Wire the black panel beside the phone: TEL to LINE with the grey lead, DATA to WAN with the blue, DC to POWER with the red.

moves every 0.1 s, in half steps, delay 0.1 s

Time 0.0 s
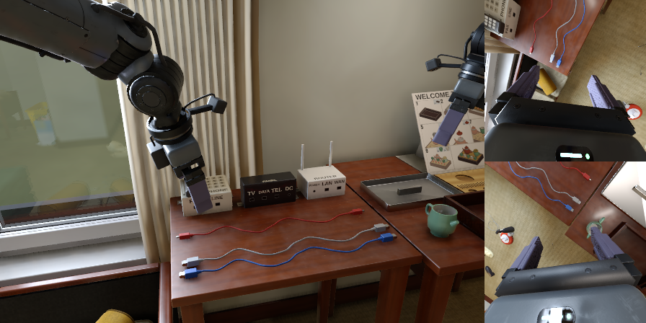C522 R609567430468595501554517582094e680490377 L476573391512594531544523413094e437481305

hold
B503500500
B511502500
B522504500
B532506499
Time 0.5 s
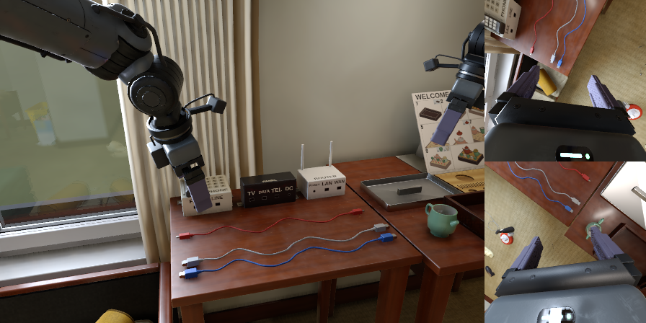C522 R608567432468595501554517582094e680490379 L475573393512594531544523413094e436481307

B542507499
B550508499
B556509499
B560510499
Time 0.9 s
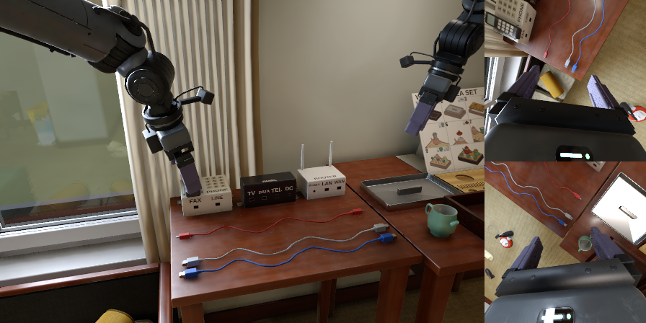C522 R601567451468595502554517582094e674490395 L468573412512594531544524413094e430481324

B563510499
B564511499
B564511499
B561510499
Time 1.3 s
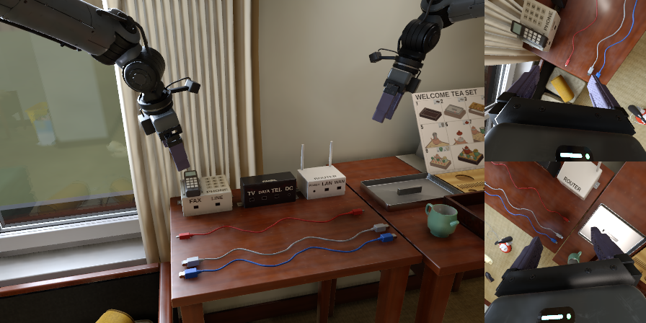C522 R591567478468595502555517582094e664490421 L459573440512594531543524413094e420481351

B556509499
B550508499
B542507500
B533506500
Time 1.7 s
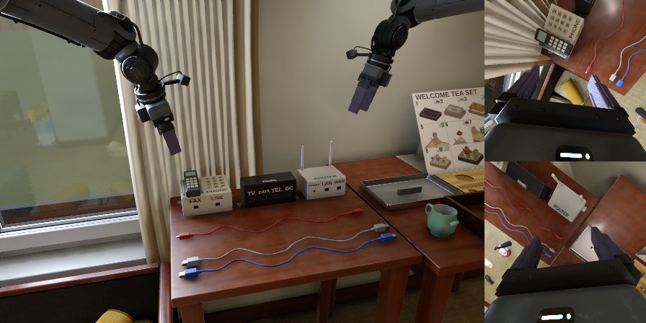C522 R583567501468595502555517582094e655490445 L450573463512594531543524413094e411481375

B523504500
B513502499
hold
hold
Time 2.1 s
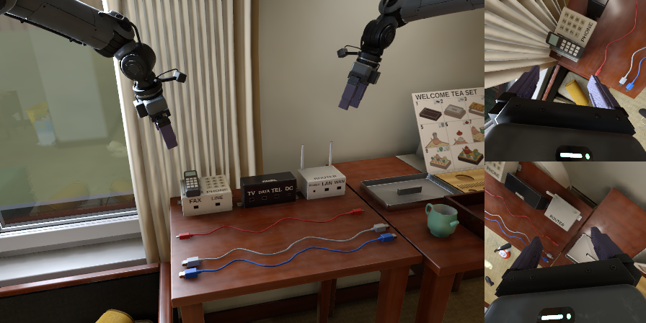C522 R580567509468595502555517582094e651490455 L447573472512594531543523413094e407481386

hold
hold
hold
hold
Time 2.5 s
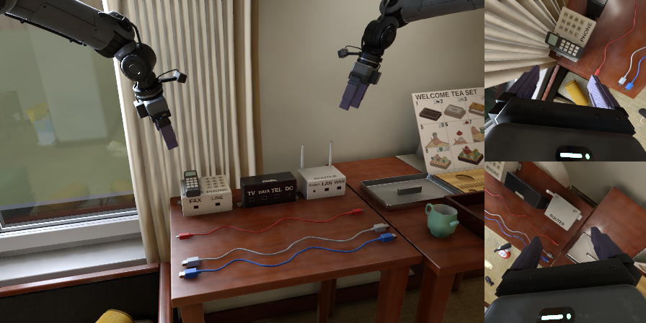C522 R580567508468595502555517582094e651490455 L448573471512594531543523413094e407481386

hold
R500508500e500508500 L500508500e500510500
R500524500e500524500 L500524500e500524500
R500534498e500534500 L500534500e500534500
R500530500e500532500 L500530500e500530500
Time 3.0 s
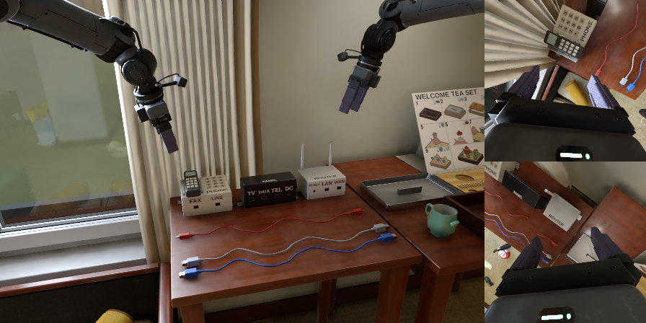C522 R580571509468595502555517582094e651492455 L448577471512594531543523413094e407484386

R500516502e500518500 L500516500e500516500
hold
hold
hold
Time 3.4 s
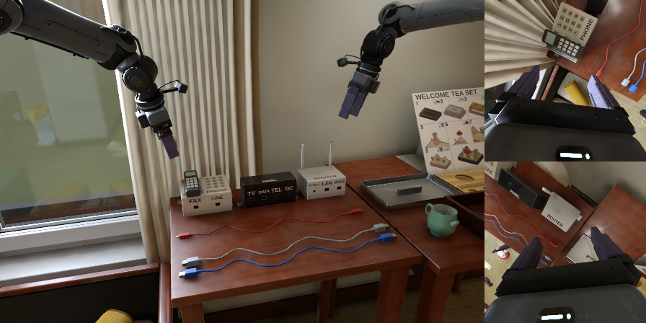C522 R580574509468595502555517582094e651497455 L447579471512594531543524413094e407488386

hold
R500500498490528500500 L500500500496472490500
R500500500480558501500 L500500500493442480500
R500500500474578501500e500500500 L500500500491422474500
R500500500470592501500 L500500500489410470500
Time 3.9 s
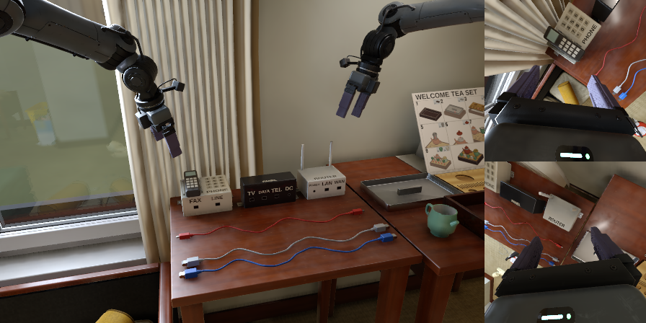C522 R580574509468595502571523567094e651498454 L447579471512594531562517424094e408489385

R500500502468598501500e502498500 L500500500487404468500
R498504494470594501492 L500500500487402466500
R489520474488572498500e511512478 L500500500487400466500
R480542449506546494484 L500502498487400468500
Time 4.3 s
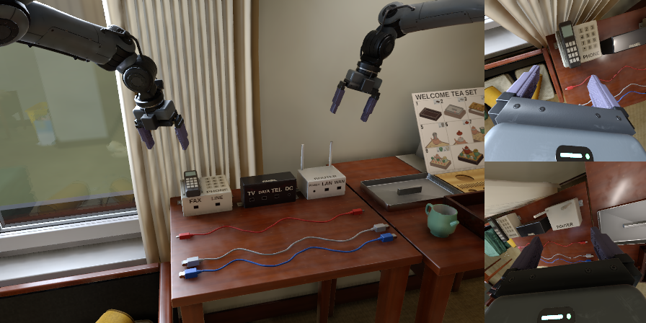C522 R580574508469595502595531498094e651498454 L447579471512594531598492484094e410492383

R480548435512536492500 L500502498487402468500
R484544435512534492493 L502500500487402468500
R488542436510534490500 L500500502487402468500e521528485
R492544436508534490493 L504502494489406470485
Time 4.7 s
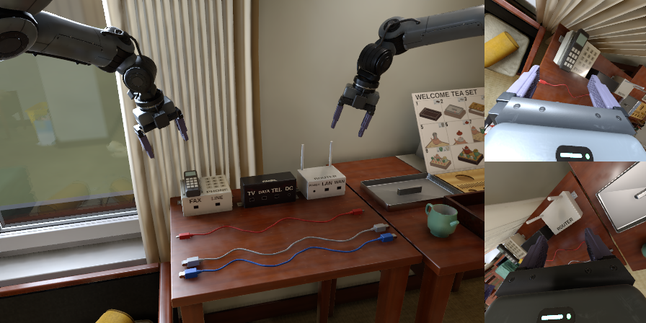C522 R576583496477596517591527470072e654503444 L448579471512594531577472556094e413497381

R496544438508534490500 L519512463487432486500
R500544440508536488494 L535524431484458505472
R502546442506536488500 L543534418482472513500
R502546444504534488493 L543540418485474515470
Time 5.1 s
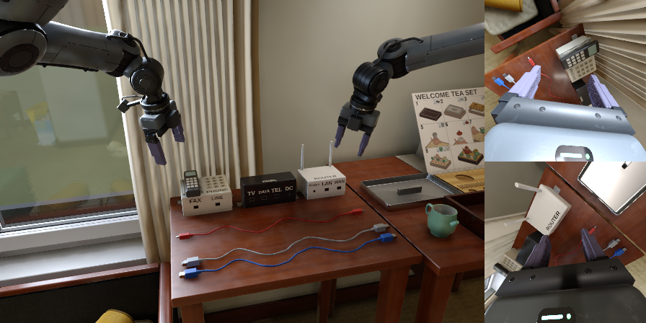C522 R575593482491596526582522447059e653509435 L451582463506596527534473590083e417502377

R504546448501534486500 L541546420487474515500
R506548448501534486494 L539550420487476515486
R506548448501534486500 L537554425489476514500
R508546452501534486494 L537558427489476516489
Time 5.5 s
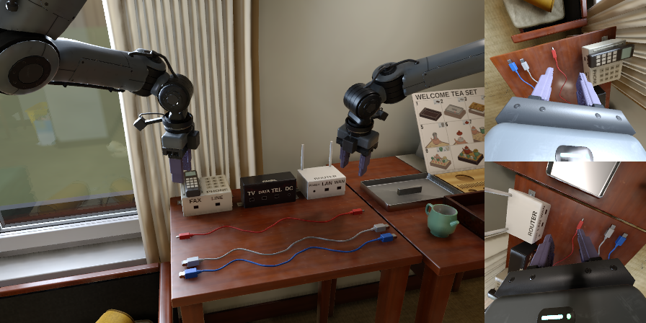C522 R576604470508596528567515427046e648515430 L460592445491598516518486597040e423508372

R506546450499534486500 L535562429489474516500
R508546450497534484495 L532566435489474516500
R506544448495534484500 L526570441491474518500
R506540448495532484494 L522570451491472520500
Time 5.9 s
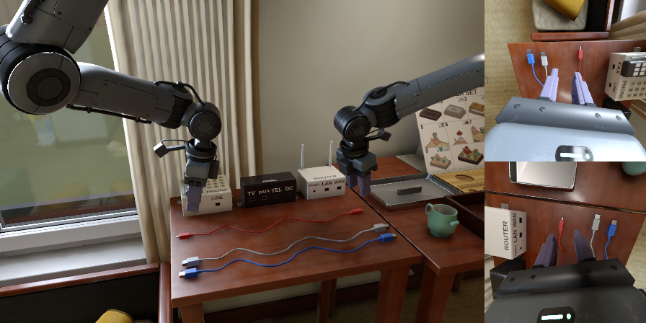C522 R578614459526594523547508412035e640521426 L468606430477597504499496600029e431514369

R506534448495532484500 L513568466493472522500
R506528452495530484500 L509560478493476520500
R503518468498518490500 L502536490496486512500
R499508486500506496500 L502516496
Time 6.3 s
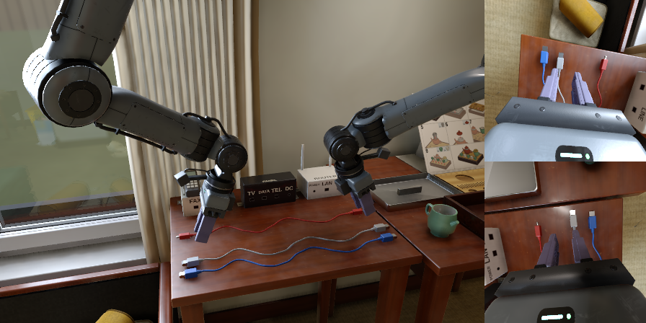C522 R579622448542590511524500403029e630527418 L471621421462592492479500598029e440521375

R500504496
hold
hold
L500500500
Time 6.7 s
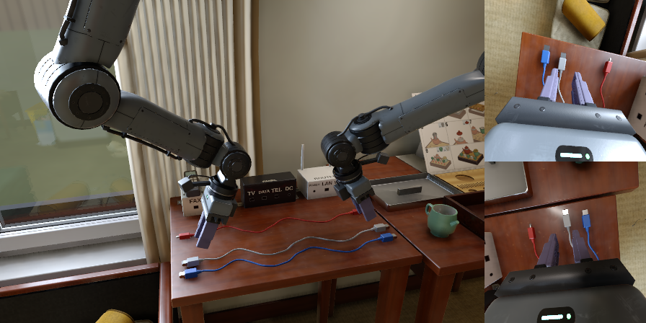C522 R579623446544589510522500402029e629527418 L472623421461592491477500597029e441521376

R504502500 L498504498
R524520497500498500500 L492522490500498500500
R544538496500496500500 L485540483
R542544498500496500500 L483544485
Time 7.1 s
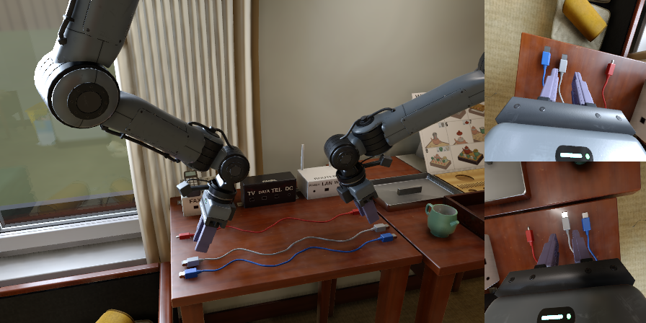C522 R582626445544589510523500403029e630527418 L470626419461591491476500597029e440521377

R524538501 L484540493
R510528504 L488528496
R506516504 L494516498
R504508500 L498508500
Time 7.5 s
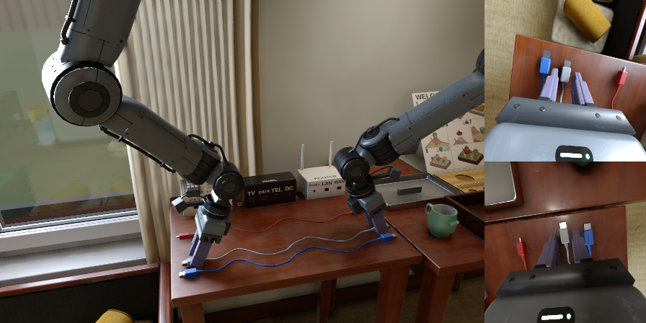C522 R587634446543589511524500403029e630526421 L467634418461591491477500597029e440521380

hold
hold
R500500500500500500471 L500500498500500500471
hold
hold
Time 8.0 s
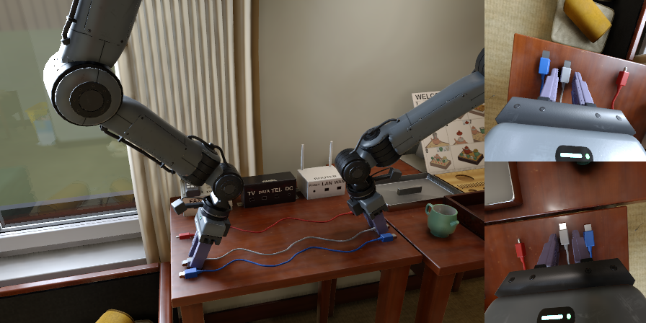C522 R588634446543589511524500403029e630527421 L467634418461592491477500597029e440522381

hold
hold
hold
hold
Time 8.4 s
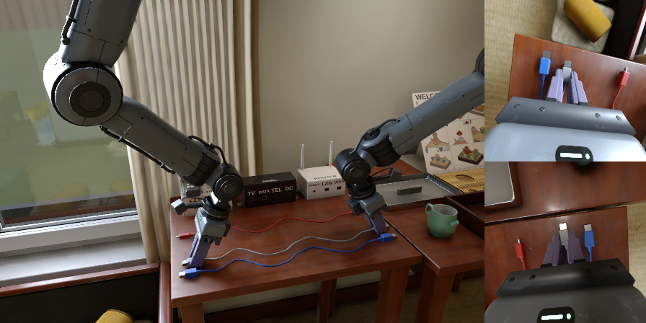C522 R588634446543589511524500403015e630527421 L467634418461592491477500597015e440522381

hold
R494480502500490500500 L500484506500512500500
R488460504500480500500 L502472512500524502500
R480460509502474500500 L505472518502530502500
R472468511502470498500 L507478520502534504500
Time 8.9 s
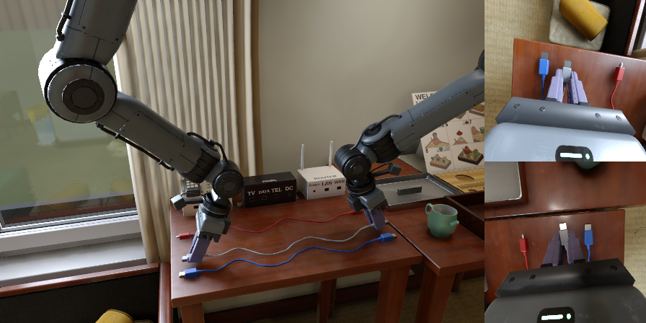C522 R587630446542590514531500405015e633525422 L467631419460591494485500599015e438520382

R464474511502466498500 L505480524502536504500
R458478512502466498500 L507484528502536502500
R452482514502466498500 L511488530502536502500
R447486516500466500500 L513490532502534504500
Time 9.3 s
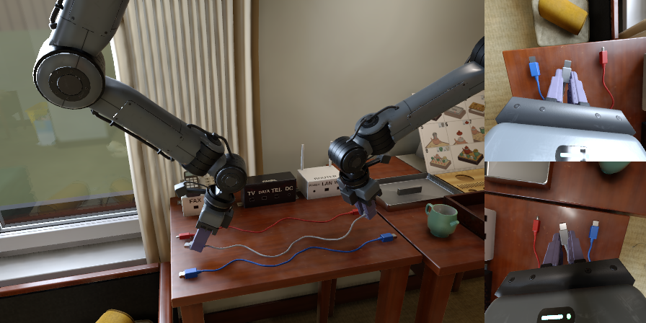C522 R579624448538589526554501416015e632523430 L469627424458590507512498599015e433516390

R443490516500466500500 L513492536502534504500
R441492516502466498500 L513494540502536502500
R437496518502466498500 L513496540502536502500
R435498518502466500500 L514498542502536502500
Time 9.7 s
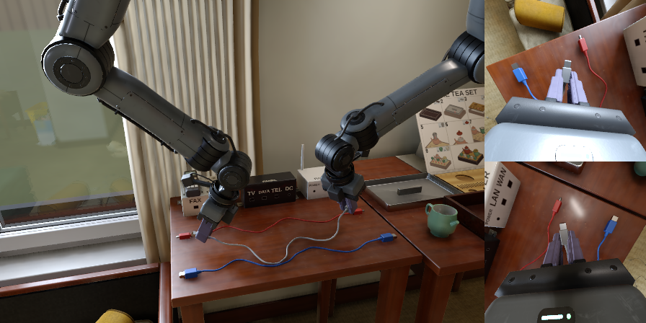C522 R567621452531588536574501433015e624523438 L472625431459589520539497592015e432513402

R435502520502466500500 L514500542500536504500
R435504520502466500500 L516500541500534504500
R435506522502466500500 L516502541502534502500
R437508522500466500500 L516504543502536502500
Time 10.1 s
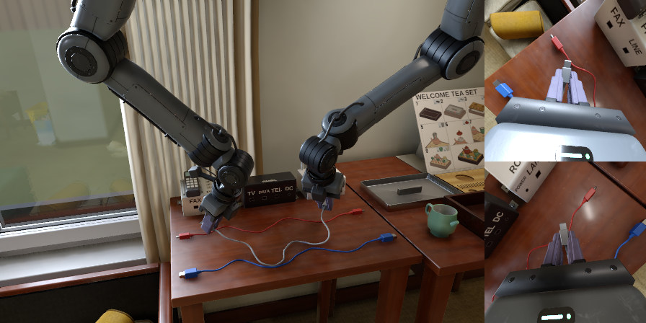C522 R552622456521587545589502455015e612521446 L475625441464588531562497578015e434510414

R439510524500466498500 L512504542502536502500
R443510522502466498500 L512506542502536502500
R445512522502466500500 L511506540502536504500
R451512524502466500500 L511506538502534504500
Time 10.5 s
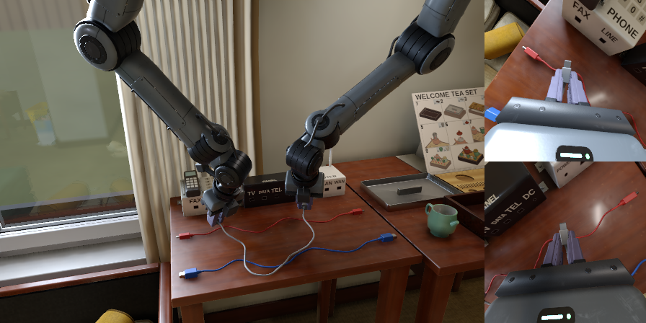C522 R539624462510586550598501479015e600519451 L478626450473587542581497558015e438506425

R457512526502466500500 L509508536502534502500e513490526
R461514525500466500500 L507508534502536502500e507494516
R471514525500468498500 L505508528502534502500e502494510
R481512523502472498500 L503506526502532502500e502496506
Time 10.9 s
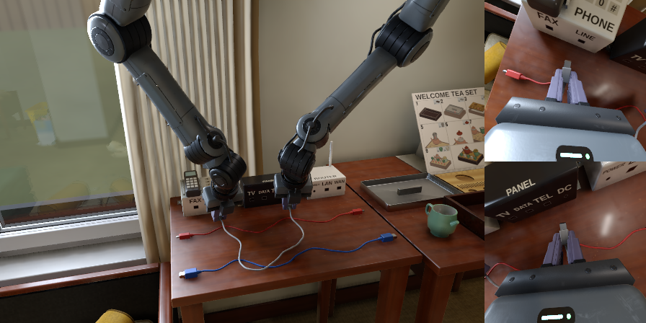C522 R529627467496586551600501506015e591515456 L480628458483585549594499534015e441504431

R489508516502482500500 L503506518500520502500e498500498
R494504508 L500504510500506500500e498504494
R498502502 Le498504494
hold
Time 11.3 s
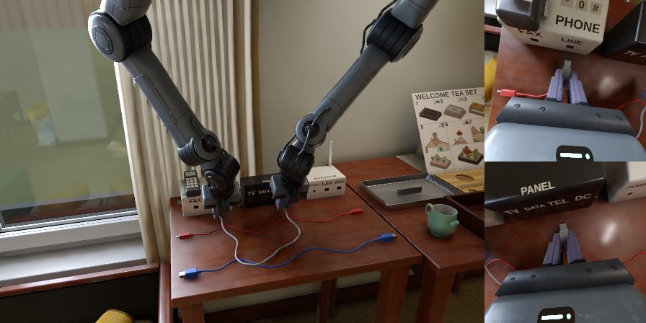C522 R526629471490585551598500520015e587513458 L480629462490585552598500519015e441504431

hold
hold
R497498516490500498500 L499498514484500497500e480494489
R493496532482500497500 L495496528472500495500e470488487
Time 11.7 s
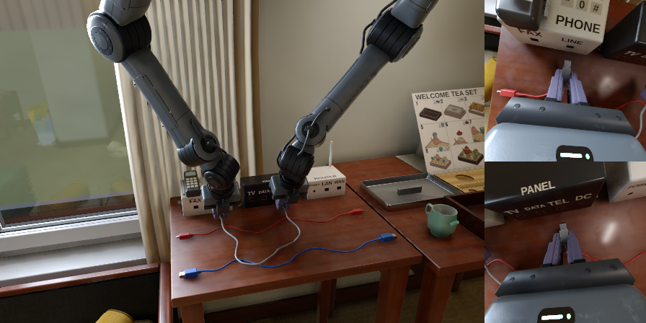C522 R526629471490585551598500519015e587513457 L480629462490585552598500519015e441504431

R493496538 L491496532478500497500
R497500524496500498500 L495498524
R498502512 L499500514
R497500516 L497500516
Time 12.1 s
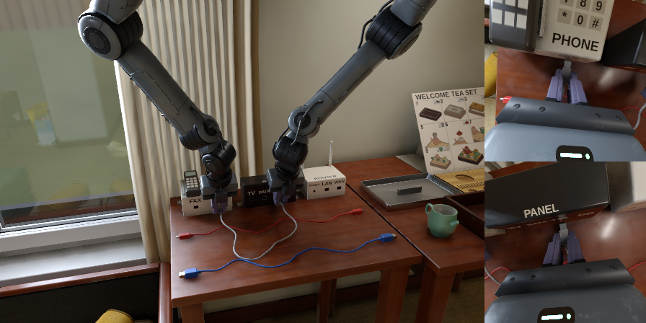C522 R524628477491589544598500519015e587511459 L479629468492592539598500519015e437502430

R495498522 L495498522
R495496526 L495496526
R493494534 L493496534
R491494536 L491494536
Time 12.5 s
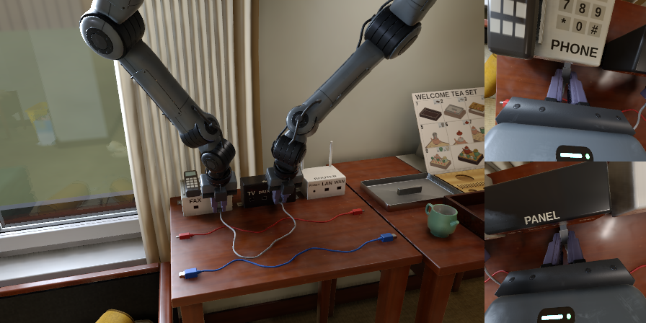C522 R524629480492590543598500520015e586511459 L479629470492592538598500519015e438502431

R491494538 L491494538
hold
R497496518 L495496522
R498498506 L498498506
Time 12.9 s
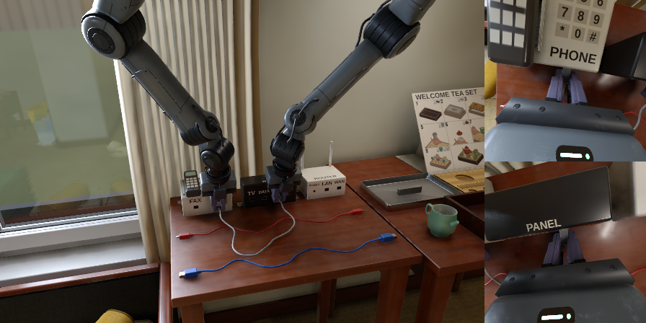C522 R524629481492590542598499520015e585510460 L478629472492592537598500519015e438502431

R500498500 L500500500
R500498496 L500500496
R502498494 L500500494
hold
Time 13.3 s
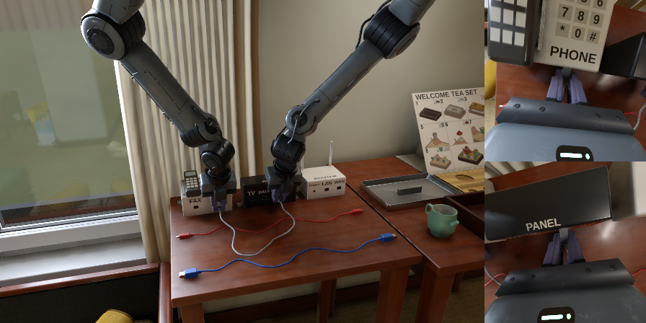C522 R524629481492590544598500520015e586511459 L478629472492592539598500519015e438502431

hold
R502498494500500500511 L502500494500500500511
hold
hold
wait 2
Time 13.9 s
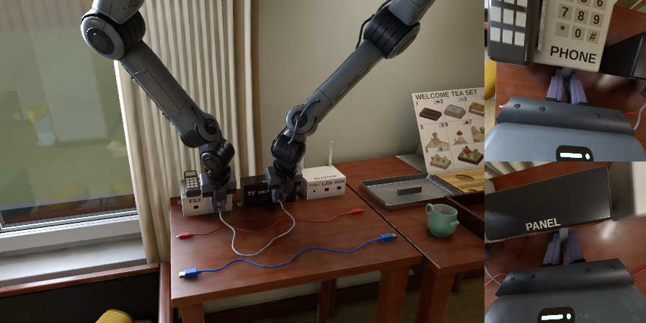C522 R524629481491590544598500520015e586511459 L478629472492592539598500519016e438502430

R500500500
R500488496502502500500 L500486496500496500500
R503466482500504500500 L501464484500494500500
R511456474500514500500 L501454476500486500500
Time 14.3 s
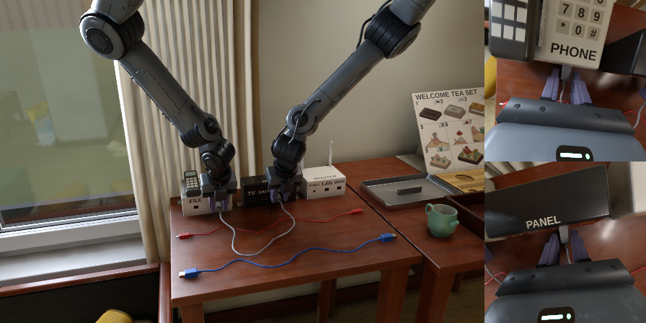C522 R524627480492589544598500519026e587511460 L479628471492592539598500520026e437502430

R517464475500526500500 L499462476500474500500
R523474471498534500500 L499472470500466500500
R533480469498536500500 L499478460500462502500
R541482464500536500500 L498482454500462502500
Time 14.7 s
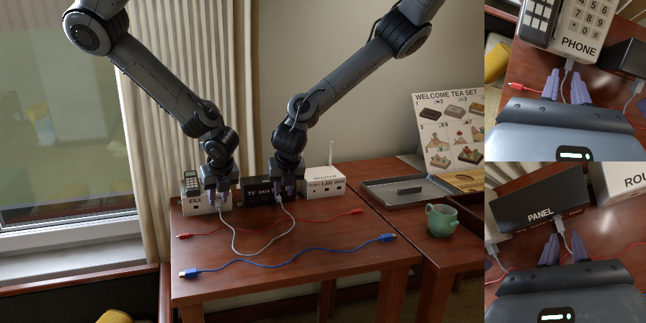C522 R527619474499590544600500502026e594512460 L479619465485592537593500537026e431500426

R547484462500536500500 L498484450500464500500
R552488458498536500503 L496488444500464502503
R556492454498536500500 L496490440500462502500
R562494452500536500500 L498494436500462500500
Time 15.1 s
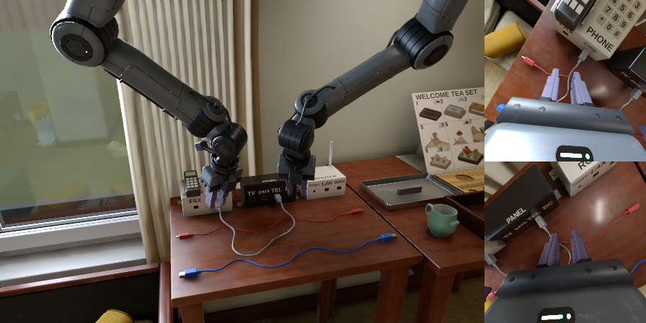C522 R535616467509590543598501478026e604518453 L478616455476592532581500559026e429504417

R562496450500536500500 L496496434500464502500
R564498450500536500500 L494498434502464502500
R566500450500536500500 L496500434502462500500
R564502452498536500500 L496502434500462500500
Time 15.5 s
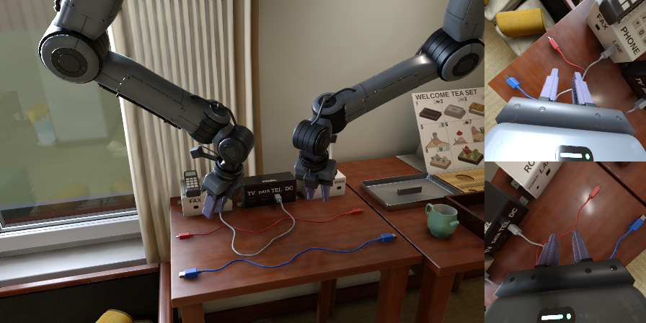C522 R551614455521590537586501449029e616523443 L477614439466591523558500582029e429510405

R564504454498536500500 L496504434500464502500
R562504454500536500500 L496506436500464502500
R558506456500536500500 L494508440500464502500
R555508460500536502500 L494508444500464500500
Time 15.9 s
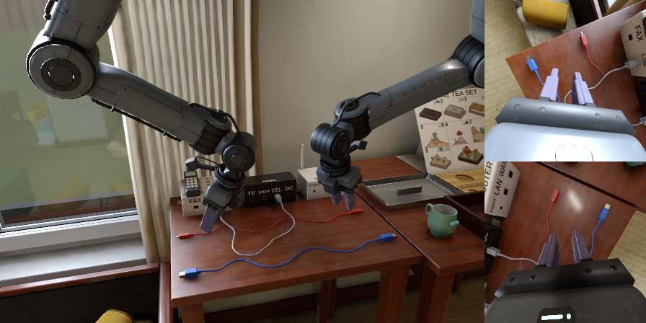C522 R565615444530591529569501427029e627525432 L476615425460591513532500595029e430514392

R551510464500536502500 L494508450500464500500
R545510470498536500500 L496510456500462502500
R539510475498534500500 L495512462500462502500
R529510479500534500500 L495512470502464500500
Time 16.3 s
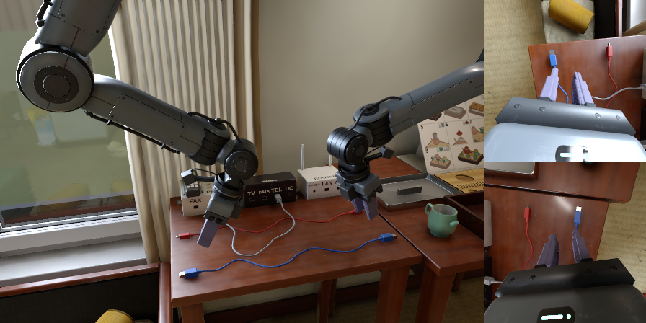C522 R576617436536591519546500411029e635525423 L475617414458591501504501600029e432517380

R517510485500536500500 L495510482502464500500
R510510492498528500500 L498506490500472500500
R508506496 L498504494
R504504500500502500500 L498504498
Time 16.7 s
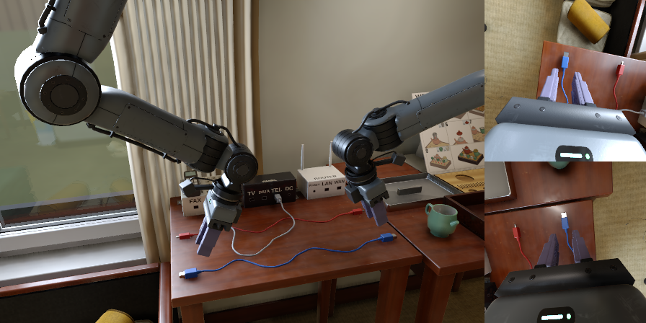C522 R581619433540591509522500403029e636526414 L474619409459591491478500598029e437519370

hold
hold
hold
hold
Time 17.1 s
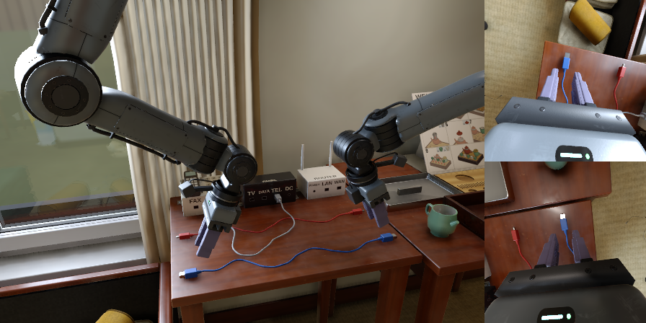C522 R582620433540591508522500402029e636525414 L473620408459591490478500597029e437519370

hold
R514534503 L486534497
R528566509 L474564495
R526562511 L472560497
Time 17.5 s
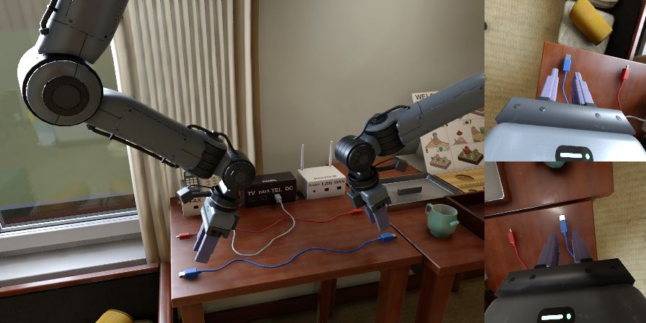C522 R584625433540591508522500402029e636525415 L471625408459590490478500597029e437519372

R518544505 L480542497
R512528500 L486528495
R508516500 L492518496
R504508502 L498508500
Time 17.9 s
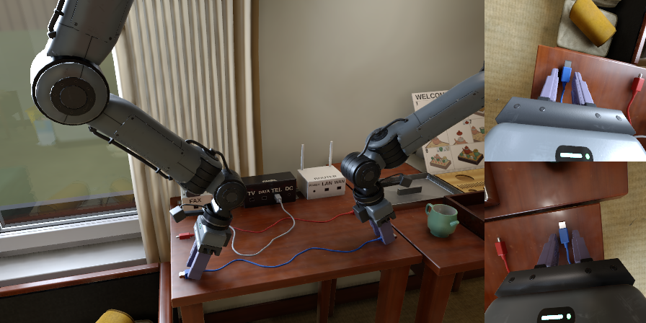C522 R588634434540591508522499402029e634526420 L467634407459591490478500598029e438520376

hold
hold
R500500500500498500471 L500500500500500500471
hold
hold
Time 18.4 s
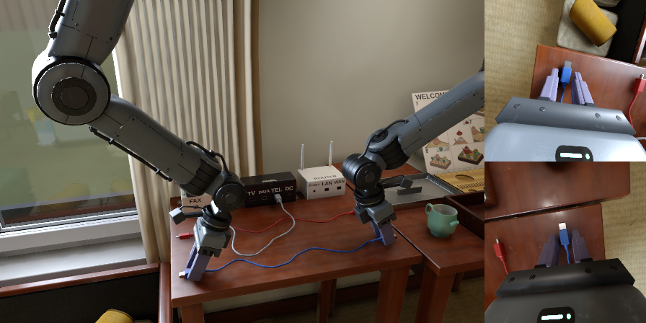C522 R588634434540591509522500402029e633526420 L467634407459591490478500597029e438520377

hold
hold
hold
hold
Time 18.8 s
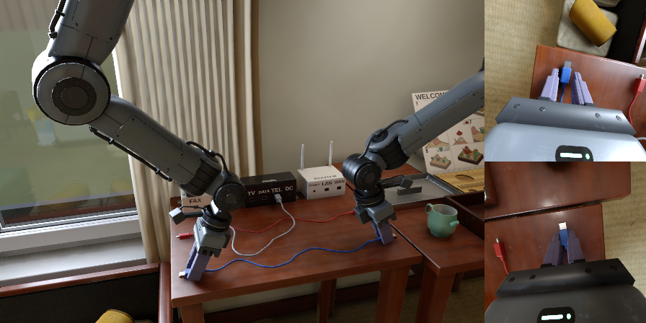C522 R588634434540591509522500403015e633526420 L467634407459591491478500597021e438520377

hold
hold
hold
R498484504502490500500 L504480504500510502500
R498468510502478500500 L510460512500520502500
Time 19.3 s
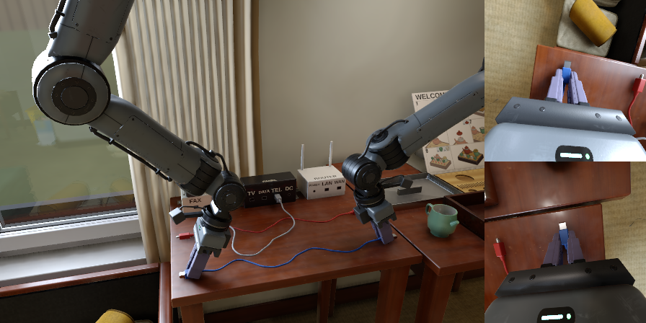C522 R588634434539591509523500403015e633526420 L467634407458591491479500598015e438520377

R499468518502472498500 L515458519502528502500
R495476522504468498500 L521466527502534502500
R493482526504466498500 L527472533502536504500
R495484530502466498500 L535476539502536502500
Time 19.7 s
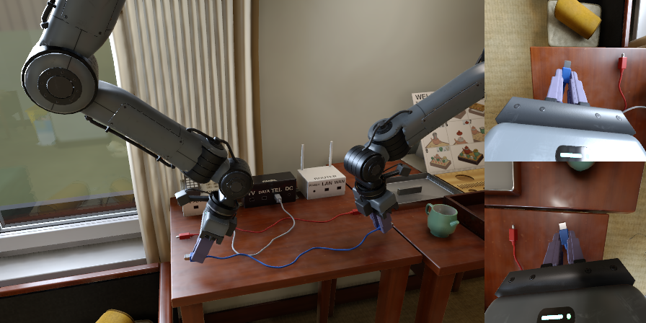C522 R587628438537591520545502411015e637523427 L471625412456590502502499600015e433517382

R495486532502466498500 L542482542500536502500
R491490534502466498500 L542486546500534504500
R489492536502466498500 L546490550502534504500
R489494538502466498500 L550492554502536502500
